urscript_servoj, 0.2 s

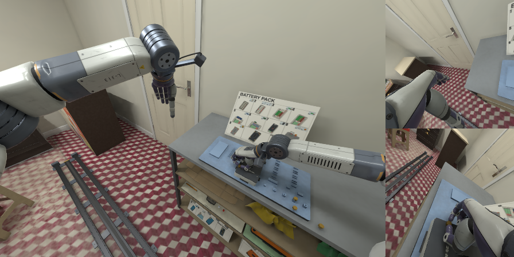R joints 91 82 -109 116 77 -37 9, 478 -335 40, -1 1 -100, 88 48 -1, 3, tips 17 34 106, 19 58 108, 6 45 62, -10 43 56, -22 41 51. L joints 112 11 -84 82 -105 91 -110, 588 -40 341, 0 0 -100, -100 0 0, 96, tips 15 12 123, 21 -106 124, 4 -106 125, -13 -107 122, -28 -104 102. Torso joints 682. Base. Camera 135 -20 560, 79 -18 -58, -23 -97 0
servoj([1.5829, 1.4376, -1.8957, 2.0268, 1.3476, -0.6531, 0.1597]) # right
rq_move(248) # right
set_thumb([0.017, 0.034, 0.106]) # right
set_index([0.019, 0.058, 0.108]) # right
set_middle([0.006, 0.045, 0.062]) # right
set_ring([-0.010, 0.043, 0.056]) # right
set_little([-0.022, 0.041, 0.051]) # right
servoj([1.9478, 0.1899, -1.4606, 1.4287, -1.8396, 1.5894, -1.9196]) # left
rq_move(0) # left
set_thumb([0.015, 0.012, 0.123]) # left
set_index([0.021, -0.106, 0.124]) # left
set_middle([0.004, -0.106, 0.125]) # left
set_ring([-0.013, -0.107, 0.122]) # left
set_little([-0.028, -0.104, 0.102]) # left
set_torso([0.682])
set_base([0.000, 0.000, 0.0000])

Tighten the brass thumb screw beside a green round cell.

servoj([1.5442, 1.4227, -1.8704, 2.1352, 0.9280, -0.7965, 0.8180]) # right
rq_move(255) # right
set_thumb([0.018, 0.040, 0.103]) # right
set_index([0.020, 0.052, 0.105]) # right
set_middle([0.006, 0.045, 0.063]) # right
set_little([-0.021, 0.041, 0.051]) # right
servoj([1.9475, 0.1922, -1.4606, 1.4300, -1.8398, 1.5888, -1.9203]) # left
set_base([0.000, 0.000, 0.0001])
